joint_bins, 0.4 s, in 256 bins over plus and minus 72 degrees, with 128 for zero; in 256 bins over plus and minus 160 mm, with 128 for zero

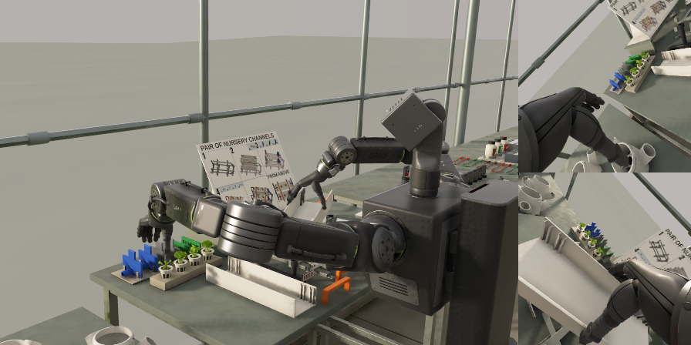R joints 114 59 -100 120 83 -63 41, 495 -166 1047, 0 1 -100, 91 42 0, 81, tips 13 -14 101, 18 95 101, 3 94 104, -10 94 101, -24 87 86. L joints -15 109 16 104 110 -41 -2, 521 377 1057, 13 -5 -99, -93 34 -14, 81, tips 13 10 103, 18 -89 104, 3 -90 105, -11 -90 102, -24 -88 86. Torso joints 674. Base. Camera -449 1135 1545, 64 -73 -24, -75 -66 2

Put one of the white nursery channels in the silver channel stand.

124 150 121 132 111 126 138 255 128 126 128 128 128 128 129 127 128 128 128 128 128 128 128 128 128 128 128 128 128 128 255 128 128 128 128 128 128 128 128 128 128 128 128 128 128 128 128 128 128 128
